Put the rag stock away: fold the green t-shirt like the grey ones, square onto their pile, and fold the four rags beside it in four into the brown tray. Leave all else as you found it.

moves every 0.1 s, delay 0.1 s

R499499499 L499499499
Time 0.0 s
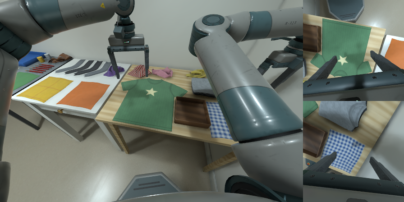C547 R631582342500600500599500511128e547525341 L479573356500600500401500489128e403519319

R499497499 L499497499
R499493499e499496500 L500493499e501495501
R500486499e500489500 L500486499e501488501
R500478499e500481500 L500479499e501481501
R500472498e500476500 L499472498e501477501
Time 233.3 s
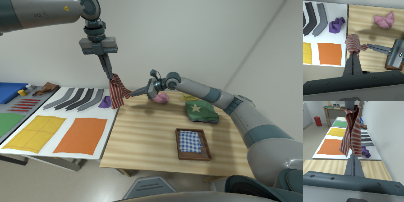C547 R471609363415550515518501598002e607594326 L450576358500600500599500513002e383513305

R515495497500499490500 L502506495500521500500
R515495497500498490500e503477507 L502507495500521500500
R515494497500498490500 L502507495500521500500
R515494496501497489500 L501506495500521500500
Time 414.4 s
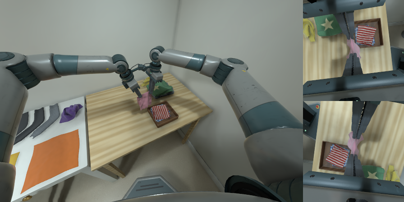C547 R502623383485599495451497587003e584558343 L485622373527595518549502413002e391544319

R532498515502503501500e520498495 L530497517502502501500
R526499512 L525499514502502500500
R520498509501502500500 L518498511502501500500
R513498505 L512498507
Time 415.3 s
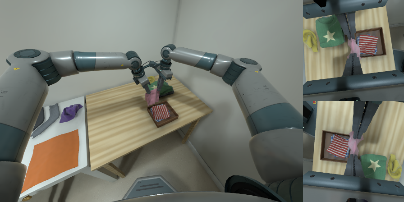C547 R515623389484599498455495589003e594557340 L497621380527594519546505411002e406544326

hold
R499499499 L499499499
R498499499 L498499499
hold
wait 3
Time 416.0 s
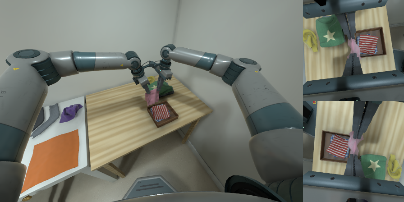C547 R514623389484599498455495589003e594557340 L497621380527594519546505411002e405544325

R500500501 L500500501500501500500
R500501504501501500500 L499501504e503501501
R500503509 L499503509501501500500
R500505512502501500500 L499504513502501500500
R501508515503501499500 L501508516503501500500
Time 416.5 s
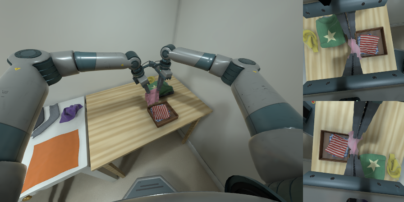C547 R514624391484599498455494589003e593558340 L497622382527594519545505411002e406544326

R503511516503502499500 L502511517
R504515513504502500500 L504515514503501500500
R506518510 L505517510503500500500
R508521503504501501500 L507521503504500501500
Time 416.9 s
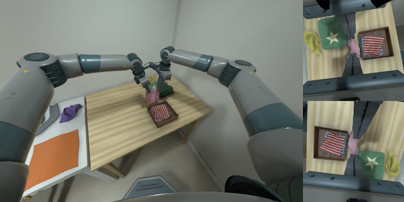C547 R515628396485599502457492590003e591560340 L498626388527594521544508411002e409547327

R509521498504500501500 L509522498504499501500
R509517492504500501500 L510517491504499502500
R509510487503500501500 L510509487
R511503481e520503492 L511503480502500501500
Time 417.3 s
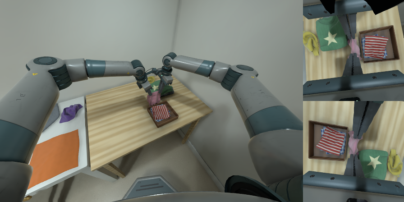C547 R518635396484598506457487589003e595564339 L500633387525593526545512412002e411551328

R512501475501500501500e523500491 L511501476
R513500473 L512501473
R513501472 L513501472
R513502473 L512502473
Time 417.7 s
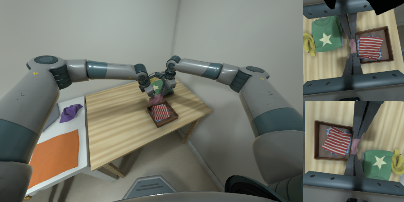C547 R522636389483598508457485589003e603564336 L505634380525593527545514412002e412550328

R512505474 L512504474
R511508475 L511507476e507501502
R510510476 L511510476
R510511477 L510511477
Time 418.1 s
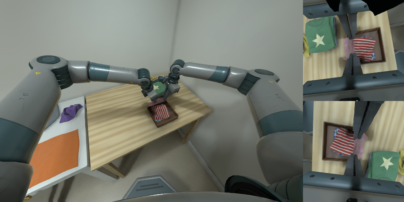C547 R527638380483598508457486589003e611565332 L509636372525593527545513412002e413550329

R510512478 L510513477
R510513478 L509514477
R509514479 L509515478
R509515479 L509515479
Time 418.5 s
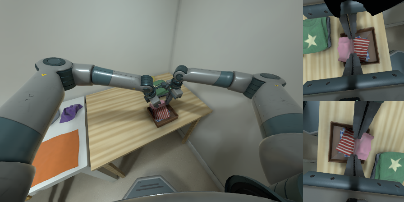C547 R530643373483598507457486589003e616568329 L512641364525593527545513412002e416552329

R508516480 L509516480
R508518480 L508517480
R508518481 L508518481
R508518483 L507518483
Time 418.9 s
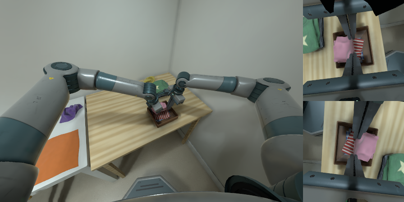C547 R533649366483598507457486589003e620571325 L515647358525593527545513412002e418556330

R506517484499500500500e505506495 L506517485
R505514487 L505515486
R504512489 L504512489499500499500
R503509492499500499500 L503509492
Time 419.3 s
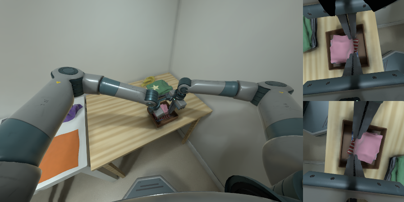C547 R536654362483598507457486589003e623573323 L518653353525593527545513412002e421561330

R501506494 L501506494
Le502501500
hold
hold
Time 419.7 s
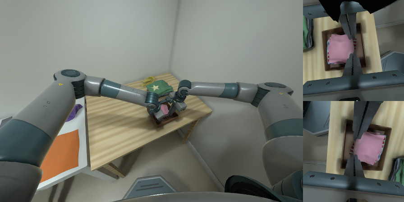C547 R536657360483598506457488589003e624574322 L518655351525593526545512412002e421564330

R500499499
hold
hold
R499499499500500500511 L499499499500500500512
hold
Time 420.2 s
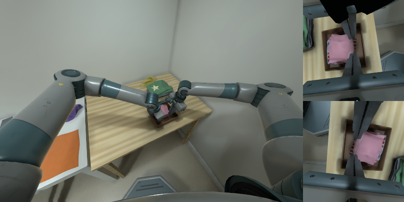C547 R536657360483598506457488589003e624574322 L518655351526593526545512412004e421564330

hold
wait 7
R500496499 L500497498
R500492498 L500495498
R500486497499500499500 L499490496499500500500
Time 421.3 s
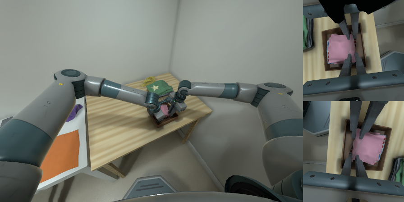C547 R536657360483598506457488589014e624574322 L518655351525593525545512412014e421564330

R500481496498501499500 L498486495498500500500
R500475496497500498500 L496480495497500500500
R499470497497500498500 L495475495496501500500
R498466499496500498500 L490469495494501501500
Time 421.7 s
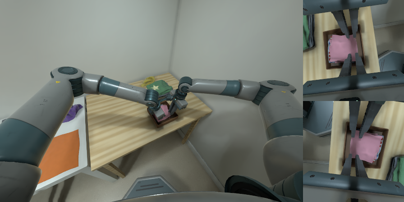C547 R537651359484599504457490590014e624572322 L518650350525594523545510411014e420561330

R496464501496500498500e496490506 L486466496493501503500e491471499
R495464504496500498500e489481511 L481464496493500504500
R494466505496499497500e487481512 L478465497493500504500
R494468507 L475467497494500505500
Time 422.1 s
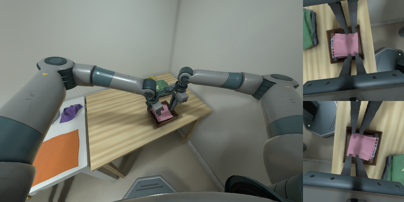C547 R536638360486599499457495590014e622566325 L513638349523596516544505410014e417551330

R492471507497500498500 L474470498495501505500
R490473509 L472474500495501505500
R489475511 L471476502496500505500
R486477513499500500500 L468477505496500505500
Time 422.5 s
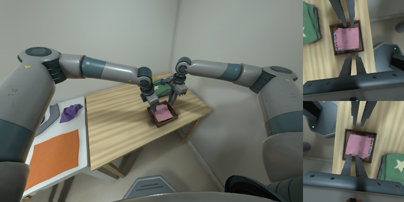C547 R533629363488599496457499590014e618560328 L505629349517598510543501410014e412543328

R484478515 L466478507497500505500
R482481516499500501500 L465481508497500505500
R482483517 L466483509497500504500
R484487515 L469487508498500504500
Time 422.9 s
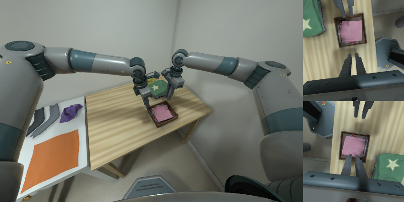C547 R528622369488599495457500590014e612557332 L494622352512599506543500410014e406538325

R486490513500500500500 L474490507498500503500
R489493510 L480493505499500503500
R492495507 L486495503
hold
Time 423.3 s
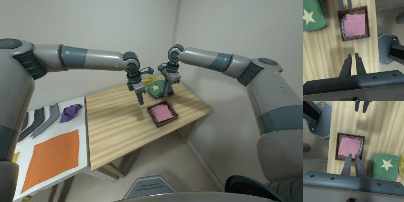C547 R524619373488599494457500590014e607555335 L485619354509600504544500410014e401536323

hold
hold
hold
B501499503
B506495513
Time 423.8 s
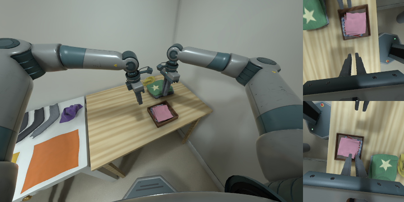C547 R523618374488599494457500590014e605555335 L484618355508600504544500410014e400536322

B513490528
B520485543
B525482555
B530479565
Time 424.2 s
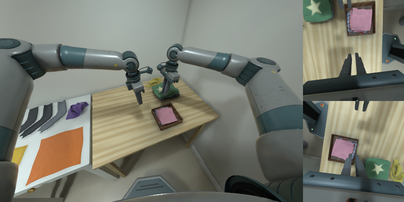C547 R523618375488599495457499590014e607555333 L484618355508600504544500410014e402536324

L499499499 B533476571
B534475575
B534476575
B533477572
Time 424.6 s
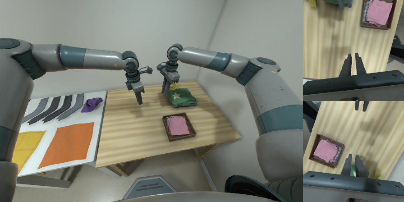C547 R523619374488599494457500590014e607555331 L484619355508600504544500410014e402536323

B529479565
B525482555
B519486543
B513490530
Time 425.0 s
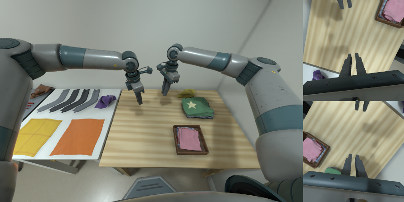C547 R523619374488599494457500590014e606555332 L484619354508600504544500410014e401536322

B506495515
hold
hold
hold
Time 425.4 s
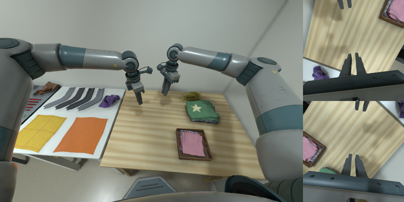C547 R523618374488599494457500590014e605555335 L484618354508600504544500410014e400535322

hold
hold
hold
hold
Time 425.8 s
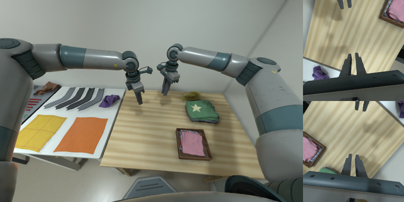C547 R523619374488599494457500590014e605555335 L484619355508600504544500410014e400536322

hold
R502499501500501500511 L498499498500501500514
R505499504500502499500 L497499498500502500500
R511500508500504499500 L494500497499504499500
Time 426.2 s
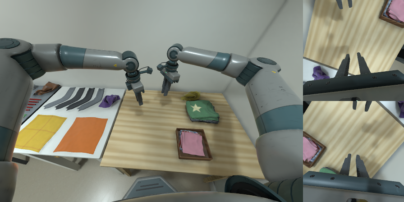C547 R524618374488599494457500590025e605555336 L484618355508600504543500410028e400536322

R516500512500506498500 L492500496499505499500
R522501517500509497500 L489500495499507498500
R526501520500511497500 L488500494499509498500
R530503523500512496500 L486500494499510498500
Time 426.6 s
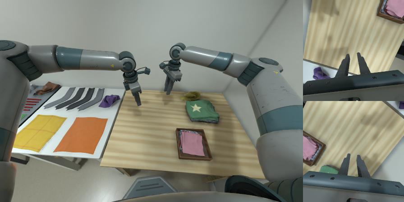C547 R529619379490599495464501593025e607555335 L481619354509600502537499407028e397537321

R532504524500512496500 L485500494499511498500
R532506524501512496500 L485501494499511497500
R532506523501512497500 L485501493500511497500
R532508523501511497500e502502499 L485501493501510497500
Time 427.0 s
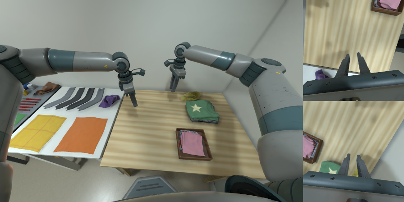C547 R540621387493600496478502598025e609555334 L476619352512599500525497403028e391538319

R532510523501510497500e500501500 L485501493501510497500
R533514522501510497500 L486502494501510497500
R534518522502510497500 L486502494501510496500
R534523522502510497500 L487503493501510496500
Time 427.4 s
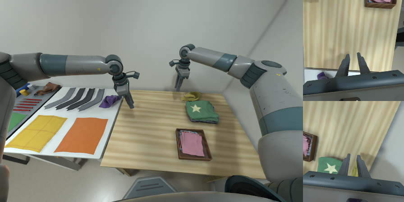C547 R551626396496600497490503600025e610557333 L471621350516599499513497401028e385542315

R534525522502510497500 L487502493501509495500
R531528519502509497500 L487502494501509496500
R528530517502508497500 L488502494502508496500
R522531514502506498500 L488502494502508497500
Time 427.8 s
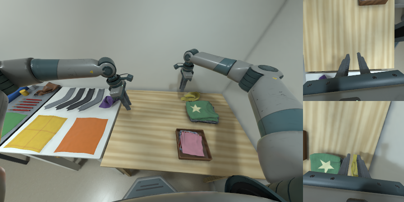C547 R563635403499600499502501600025e611561332 L467622349521598499502498400028e378544311

R518533511501504499500 L489503493502508497500
R511533507 L489503494501507497500
R507535503e491516504 L490503493501507498500
R503536501501501499500 L490502494501506498500
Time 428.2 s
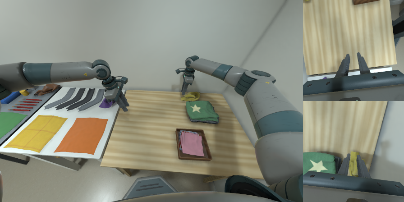C547 R568647407500600499506501600025e609567333 L463624347524597499493500400028e373547307

R503536500 L491501494501505499500
R502531500 L492500495501504499500
R502527500 L494501496501503499500
R500520499 L496501496
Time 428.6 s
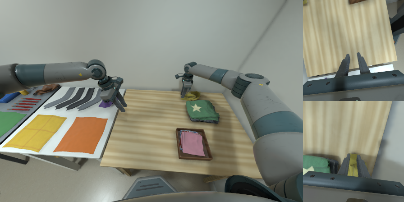C547 R570657407500600500507500600025e608570333 L460623345526597498487502401028e370547305

R500514499 L498500497501502500500
R499507499 L499500498
hold
hold
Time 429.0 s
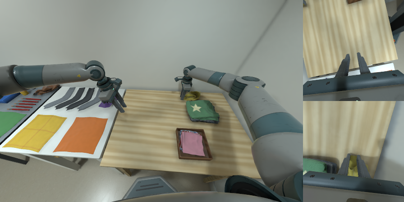C547 R570662407500600500507500600025e606574333 L460623345526597499485503401028e369548304

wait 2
R500500499
R500501499
R500502499
R500502499
R500502499
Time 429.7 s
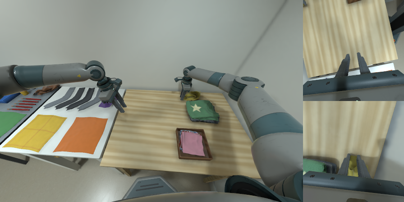C547 R570663408500600500507500600025e606574333 L460623345526597499485503401028e369548304

hold
R500501499
hold
R500501499
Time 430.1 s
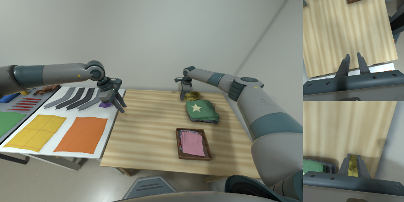C547 R570664408500600500507500600025e606575333 L460623345526597499485503401028e369548304

hold
hold
R500500498
hold
hold
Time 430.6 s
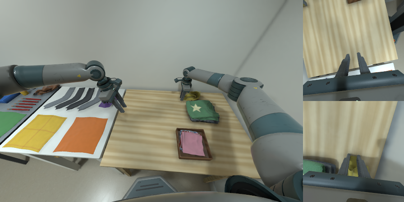C547 R570665408500600500507500600025e606575333 L460623345526597499485503401028e369548304

R500499499
hold
R500499499500500500494
R500500499
R500501499500500500494
